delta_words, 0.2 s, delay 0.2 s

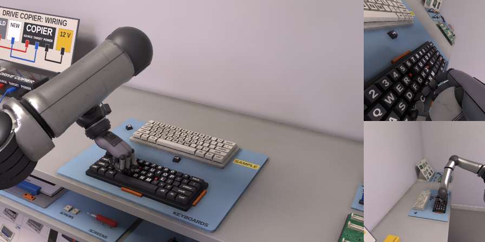R -161 641 904, 0 100 0, 87 0 -50, 6, tips 14 25 91, 15 50 92, 6 37 53, -9 36 47. Base. Camera 671, -1 48 88, 100 2 0

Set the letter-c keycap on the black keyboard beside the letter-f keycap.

R right 0 tipleft 1 open 3t500497500i500503500m500500500r500500500 B500500500
